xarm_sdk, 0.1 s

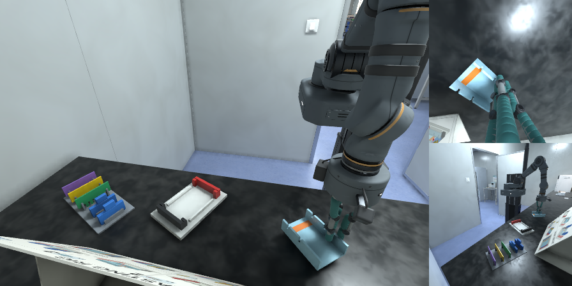R 87 465 50, 0 1 -100, -78 -62 -1, 11. Base. Camera 260 855 505, 24 -83 -51, -97 -25 -4
arm.set_servo_cartesian([87.2, 464.9, 50.0, -179.7, 0.2, -51.4])
arm.set_gripper_position(72)
base.move(0.0, 0.0, 0.0)

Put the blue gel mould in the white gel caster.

arm.set_servo_cartesian([95.3, 456.4, 75.1, -179.9, 0.1, -41.6])
arm.set_gripper_position(4)
